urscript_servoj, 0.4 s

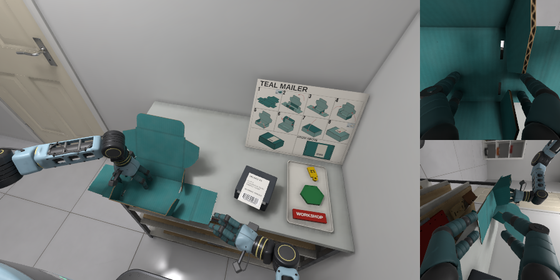R joints -26 52 6 94 133 -70 -109, 364 -274 839, 28 93 -25, 1 26 97, 40, tips 18 -28 131, 19 28 131, -19 27 131, -19 -27 131. L joints 60 28 -77 92 64 -89 -30, 460 81 815, 0 0 -100, 2 100 0, 99, tips 19 57 131, 19 -58 131, -19 -58 131, -19 57 131. Torso joints 687. Base. Camera 148 -316 1548, 61 17 -78, 25 -97 -1
servoj([-0.4553, 0.8994, 0.0998, 1.6378, 2.3182, -1.2225, -1.9062]) # right
rq_move(164) # right
set_thumb([0.018, -0.028, 0.131]) # right
set_index([0.019, 0.028, 0.131]) # right
set_middle([-0.019, 0.027, 0.131]) # right
set_ring([-0.019, -0.027, 0.131]) # right
servoj([1.0475, 0.4803, -1.3466, 1.6080, 1.1125, -1.5531, -0.5161]) # left
rq_move(30) # left
set_thumb([0.019, 0.057, 0.131]) # left
set_index([0.019, -0.058, 0.131]) # left
set_middle([-0.019, -0.058, 0.131]) # left
set_ring([-0.019, 0.057, 0.131]) # left
set_torso([0.687])
set_base([0.000, 0.000, 0.0000])

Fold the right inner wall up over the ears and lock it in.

servoj([-0.3151, 0.8163, -0.0485, 1.4353, 2.2721, -1.2637, -2.0261]) # right
set_middle([-0.019, 0.028, 0.131]) # right
set_ring([-0.019, -0.028, 0.131]) # right
servoj([1.0398, 0.4752, -1.3556, 1.5935, 1.1054, -1.5435, -0.5213]) # left
rq_move(35) # left
set_thumb([0.019, 0.057, 0.132]) # left
set_index([0.019, -0.056, 0.132]) # left
set_middle([-0.019, -0.056, 0.132]) # left
set_ring([-0.019, 0.056, 0.132]) # left
set_torso([0.685])
set_base([0.000, 0.000, 0.0003])
